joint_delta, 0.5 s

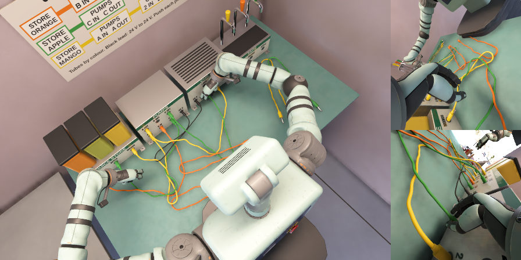R joints 55 58 -39 83 126 -84 -44, 547 -238 49, 13 1 -99, 1 100 1, 19, tips 13 24 104, 18 55 105, 3 55 105. L joints 72 86 -63 110 150 -77 -55, 427 241 137, 10 -4 -99, 28 96 -1, 20, tips 12 -23 105, 18 -55 105, 3 -56 105. Torso joints 211. Base. Camera 46 120 1104, 36 -17 -92, -64 -76 -10

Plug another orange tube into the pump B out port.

R476616539623576482553501t499499500i500500500m500501500 L555370466533495435498501t500500500i500500500m500500500 B500500500
